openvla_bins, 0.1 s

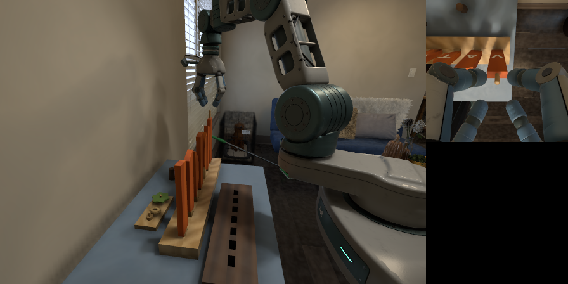R -11 -154 775, -2 94 34, 80 -19 57, 43, tips 0 -31 158, 31 0 158, 0 31 158, -31 0 158. Base. Camera 405, 1 -94 -34

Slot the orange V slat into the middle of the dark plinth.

128 136 131 128 128 128 70 128 128 128 128 128 128 128 128 128 128 128 128 128 128 128
